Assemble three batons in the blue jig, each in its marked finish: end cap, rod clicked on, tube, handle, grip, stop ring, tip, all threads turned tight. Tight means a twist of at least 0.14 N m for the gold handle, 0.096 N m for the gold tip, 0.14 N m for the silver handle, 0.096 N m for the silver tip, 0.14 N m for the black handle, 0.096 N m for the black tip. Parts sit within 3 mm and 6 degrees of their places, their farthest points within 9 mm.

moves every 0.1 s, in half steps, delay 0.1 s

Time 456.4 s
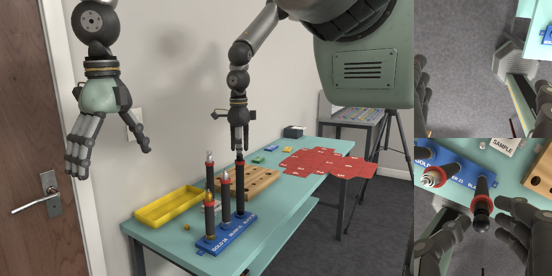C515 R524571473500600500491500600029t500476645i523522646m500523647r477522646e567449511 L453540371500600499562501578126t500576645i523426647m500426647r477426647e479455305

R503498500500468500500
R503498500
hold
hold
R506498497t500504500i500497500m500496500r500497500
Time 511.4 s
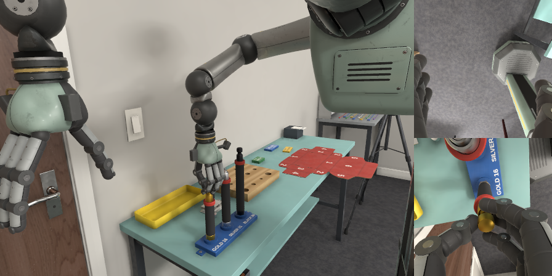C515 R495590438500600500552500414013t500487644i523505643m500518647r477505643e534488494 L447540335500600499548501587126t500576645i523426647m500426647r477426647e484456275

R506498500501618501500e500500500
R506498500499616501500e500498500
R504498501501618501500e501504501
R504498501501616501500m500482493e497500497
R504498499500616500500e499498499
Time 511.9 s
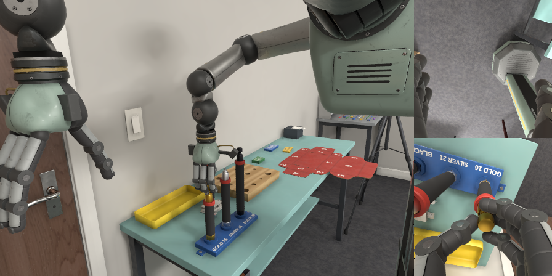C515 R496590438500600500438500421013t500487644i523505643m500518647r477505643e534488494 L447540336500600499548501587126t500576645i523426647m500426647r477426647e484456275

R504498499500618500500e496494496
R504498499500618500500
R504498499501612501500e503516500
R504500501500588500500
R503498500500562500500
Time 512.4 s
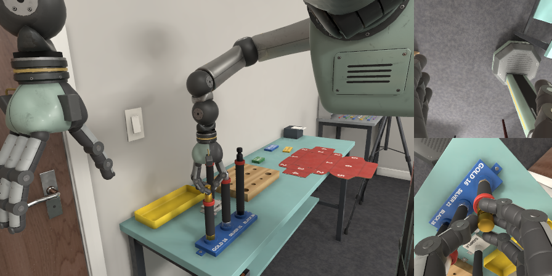C515 R496590438500600500400500504013t500487644i523505643m500518647r477505643e535491495 L447540335500600499548501587126t500576645i523426647m500426647r477426647e484456275

R503498500500534500500t500511496
hold
hold
R504500501500500500500t500509496m500486495
R504500501500502500500t500503499m500495499
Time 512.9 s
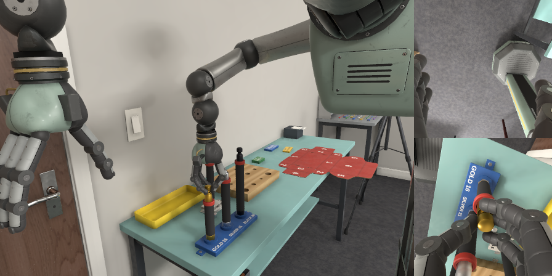C515 R496590438500600500403500526013t500487644i523505643m500518647r477505643e535492495 L447540335500600499549501587126t500576645i523426647m500426647r477426647e484456275

Rt500499500m500501500
R504498501500496500500i500501500r500501500
R503500503500476500500t500499500i500502500r500502500
R503500503500454500500m500500499
R500498503500426500500t500497499i500504500m500503499r500504500e490480493
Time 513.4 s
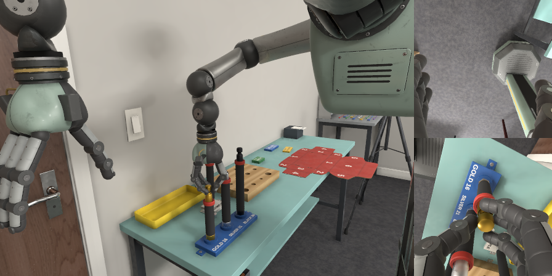C515 R496590438500600500400500509017t500485645i523506643m500520647r477506643e535491495 L447540336500600499548501587126t500576645i523426647m500426647r477426647e484456275

R499496501500402500500t500492500i500510502m500506500r500510502
R497496500500390500500t500490500i500513503m500506500r500513503e487472490
R497498500500388500500t500493501i500512503m500503500r500511503
R499498501499388499500m500499500r500508502e489470489
R501498501499388499500i500504501m500497500
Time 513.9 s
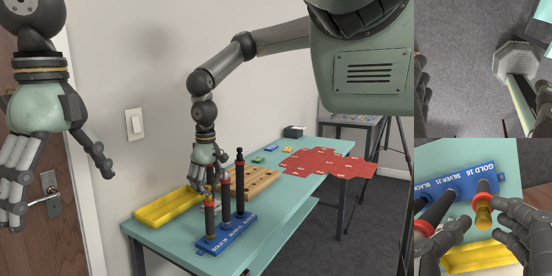C515 R495590438500600500439500421031t500476645i523520646m500525647r477520646e532483493 L447540335500600499548501587126t500576645i523426647m500426647r477426647e484455275

R503498500500388500500
R504500499500386500500i500502500e490468487
R503498500500386500500r500501500
R503496500500388500500i500501500
R503496500499388499500e489464483
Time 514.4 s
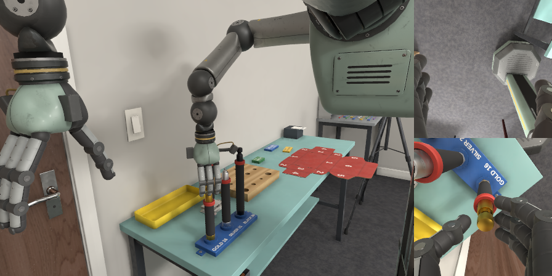C515 R495590438500600500539500408029t500476645i523522646m500523647r477522647e530475489 L447540335500600499549501587126t500576645i523426647m500426647r477426647e484456275

R504500501499388499500
R504498501500388500500
R504498501500388500500e489470477
R503498500500388500500e494480489
R501498501500388500500
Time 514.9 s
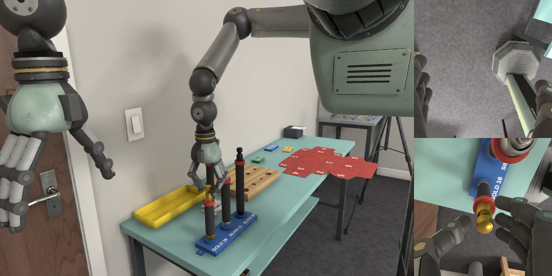C515 R495590438500600500599500489029t500476645i523522646m500523647r477522647e527467485 L447540335500600499548501587126t500576645i523426647m500426647r477426647e484456275

R503500503500388500500e499502499
R501498501500388500500e501506504
R504500501499388499500e501506504
R503498500500388500500
R503498500500388500500e497494494
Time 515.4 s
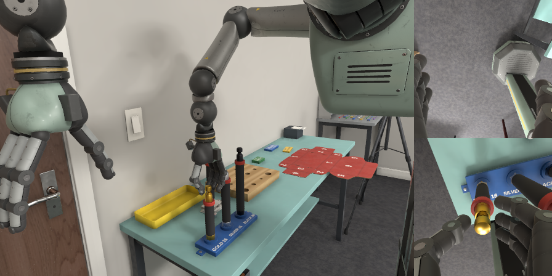C515 R495590438500600500558500582029t500476645i523522646m500523647r477522647e527466484 L447540336500600499549501587126t500576645i523426647m500426647r477426647e484455275

R503498500500388500500e501508504
R503500500499386499500e501504504
R503498503500392500500e501504504
R503498503500414500500
R501500501500440500500
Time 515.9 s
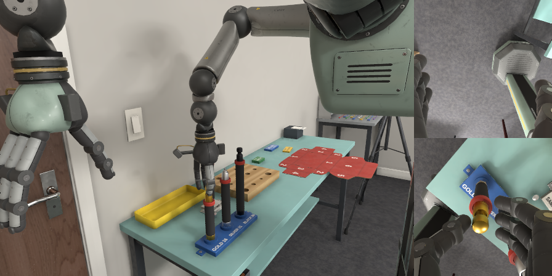C515 R495590439500600500465500594029t500476645i523522646m500523647r477522647e527467484 L447540336500600499548501587126t500576645i523426647m500426647r477426647e484455275

R503500500500468500500
R503498500
hold
hold
R507498499t500502500i500499500m500498500r500498500
R510498496t500506500i500495500m500494500r500494500
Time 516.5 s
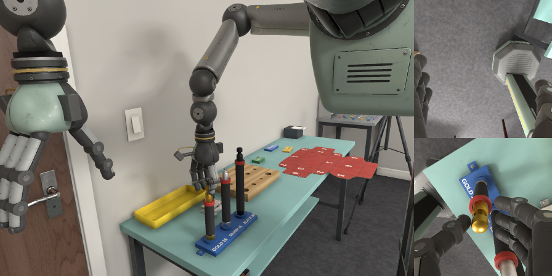C515 R495590438500600500452500588029t500476645i523522646m500523647r477522647e526466483 L447540335500600499548501587126t500576645i523426647m500426647r477426647e484455275

Rt500509500i500492500m500491500r500491500
Rt500505500i500490500m500494500r500495500
Rt500506500i500495500m500494500r500494500
R503500500500504500500t500501499i500499500m500498499r500499499
R503500500499520501500t500507497i500499499m500495498r500497499
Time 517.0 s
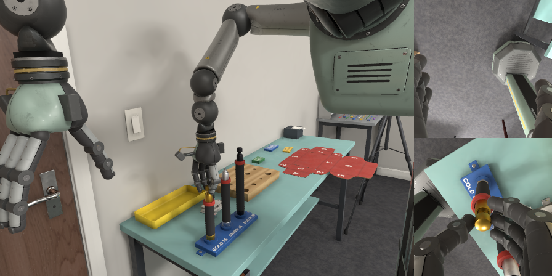C515 R496590438500600500453500588016t500482645i523513646m500516648r477514647e526466483 L447540335500600499549501587126t500576645i523426647m500426647r477426647e484455275

R503500500499544501500t500513495i500496498m500492497r500495498
R503498500500576500500t500517493i500493497m500489496r500493497
R503498500500600500500
R501498501500610500500i500496499m500485495r500495499
R501498501500612500500
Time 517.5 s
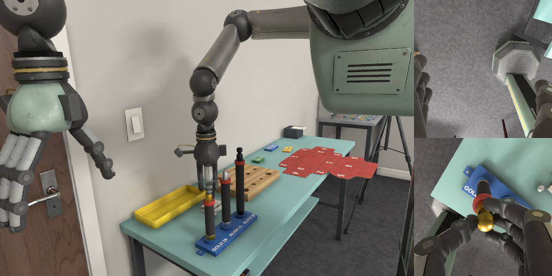C515 R496590438500600500515500599014t500487644i523508644m500518647r477507644e529473488 L447540336500600499549501587126t500576645i523426647m500426647r477426647e484455275

R501498501500612500500t500512495m500483494r500498500
R501498504501614501500i500499500m500482494
R503498503501614501500
R503500503500612500500e507528507
R503500503499612501500
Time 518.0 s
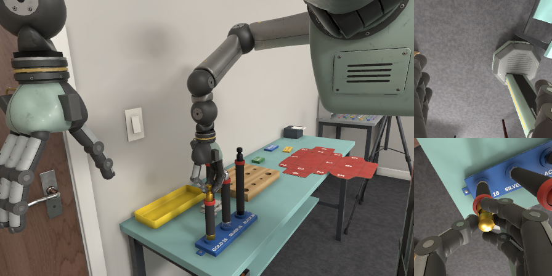C515 R496590438500600500594500535013t500487644i523506644m500518648r477505644e531481492 L447540336500600499549501587126t500576645i523426647m500426647r477426647e484455275

R503500503500614503500
R504498501501614501500
R503498503500612500500
R503500503500614500500e503512503
R506500503501614501500e499496501
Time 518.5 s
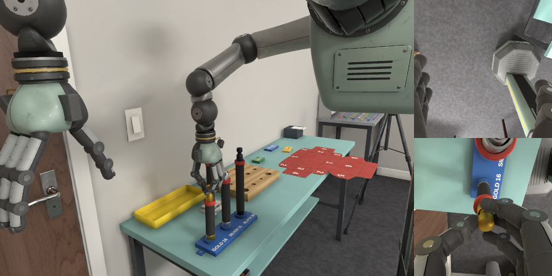C515 R495590438500600499569500427013t500487644i523506644m500518648r477505644e534488494 L447540336500600499548501587126t500576645i523426647m500426647r477426647e484455275

R506498500501614501500
R504498501500614500500e499498499
R504500501500612500500
R504500501501614501500e497496497
R506500500501614501500e499498499
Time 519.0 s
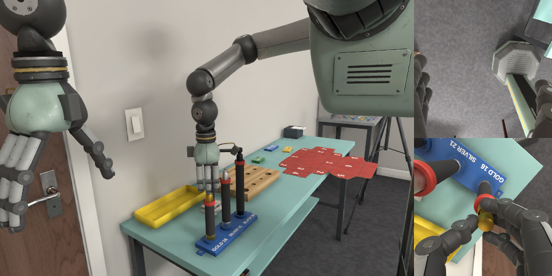C515 R496590438500600500468500405013t500487644i523506644m500518648r477505644e534488494 L447540336500600499548501587126t500576645i523426647m500426647r477426647e484456275

R506498500500612500500e497498497
R506498500500612500500i500499500m500481494r500499500e499500499
R503498500501612501500e500502500
R504500499500614500500e497498497
R504500499500610500500
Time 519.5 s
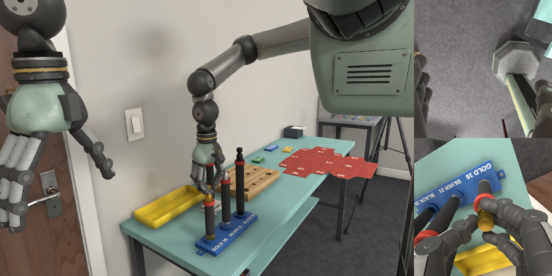C515 R496590438500600500404500471013t500487644i523505644m500518648r477504644e534488494 L447540335500600499548501587126t500576645i523426647m500426647r477426647e484456275

R503498500500588500500
R503500500500562500500t500511496m500481493
R503500500500532500500t500510496i500501500m500482493
Rr500501500
Rt500510496m500484494
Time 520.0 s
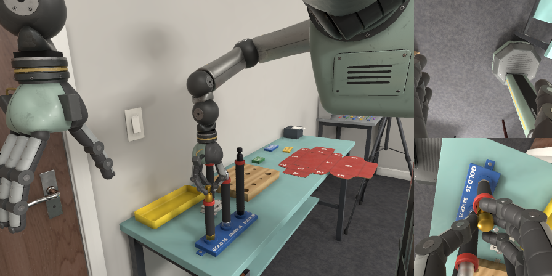C515 R496590438500600500404500529013t500487644i523505644m500518648r477504644e535491495 L447540336500600499548501587126t500576645i523426647m500426647r477426647e484456275

R503500500500500500500m500483494
hold
Rt500508497m500487495
Rt500503499m500495499
R503500503500502500500t500499500m500501500
Ri500501500r500501500
R503500500500496500500t500499500i500502500m500501500
R503498500500478500500t500499500r500502500e494490494
